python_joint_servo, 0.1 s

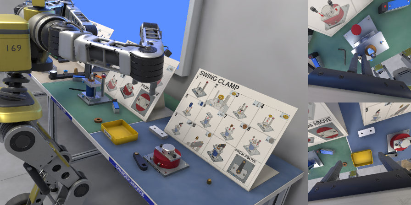R joints 88 69 -79 128 95 -97 59, 341 -261 197, 0 0 -100, 0 -100 0, 108. L joints 97 43 -108 135 -96 77 -135, 292 130 116, 0 0 -100, -73 -68 0, 12. Torso joints 364. Base. Camera -252 -1067 567, 58 71 -40, 80 -58 12
right.servo_j([1.536, 1.209, -1.383, 2.226, 1.652, -1.698, 1.023])
right.gripper.move(0.108)
left.servo_j([1.698, 0.752, -1.883, 2.356, -1.668, 1.343, -2.359])
left.gripper.move(0.012)
torso.move(0.364)
base.move(0.000, 0.000, 0.000)

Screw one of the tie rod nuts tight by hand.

right.servo_j([1.537, 1.209, -1.382, 2.226, 1.654, -1.700, 1.023])
left.servo_j([1.714, 0.739, -1.899, 2.354, -1.660, 1.337, -2.796])
left.gripper.move(0.000)
torso.move(0.363)
